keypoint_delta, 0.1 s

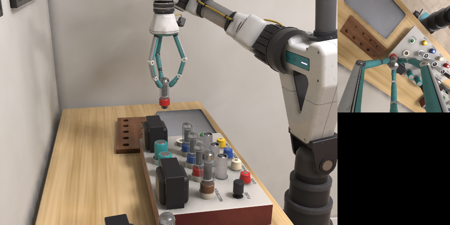R -15 326 1153, 0 100 1, 35 1 -94, 24, tips 0 -19 199, 16 10 199, -16 10 199. Base. Camera 570, 0 34 94, 100 1 0

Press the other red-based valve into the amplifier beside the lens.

R539525461507500485497500513t500514496i483490494m517490494 B500500500
